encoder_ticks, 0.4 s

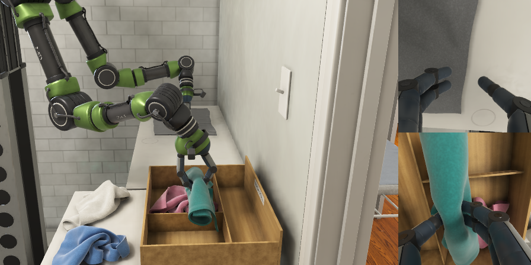R joints 35 17 92 22 -76 145, 548 -503 122, 0 0 -100, -100 0 0, 13, tips 0 -30 145, 12 0 147, -12 0 147. L joints 10 16 85 41 -105 89, 561 237 72, 0 0 -100, 0 -100 0, 38, tips 0 29 145, 12 -27 146, -12 -27 146. Torso joints 695. Base. Camera 494 -1484 602, 7 94 -32, 100 -7 1
2451,2247,3091,2304,1185,3703,13,0,-30,145,12,0,147,-12,0,147,2166,2236,3010,2514,855,3066,38,0,29,145,12,-27,146,-12,-27,146,695,0,0,2048

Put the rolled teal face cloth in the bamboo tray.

2439,2265,3024,2302,1236,3695,0,0,-16,141,12,-11,141,-12,-11,141,2166,2236,3010,2514,855,3066,38,0,29,145,12,-27,146,-12,-27,147,695,0,0,2048
